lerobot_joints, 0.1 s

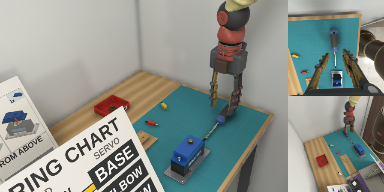R joints 22 15 42 100 1 24 -108, 470 -172 85, -1 1 -100, -100 8 1, 50. Torso joints 269. Camera 238 565 613, 49 -68 -55, -83 -56 -5
{"j1.pos": 21.7, "j2.pos": 14.7, "j3.pos": 41.5, "j4.pos": 99.9, "j5.pos": 1.2, "j6.pos": 24.3, "j7.pos": -108.2, "grip.pos": 38, "t1.pos": 268.8}

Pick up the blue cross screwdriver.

{"j1.pos": 25.0, "j2.pos": 16.2, "j3.pos": 41.2, "j4.pos": 98.3, "j5.pos": -0.2, "j6.pos": 24.5, "j7.pos": -110.2, "grip.pos": 38, "t1.pos": 268.8}
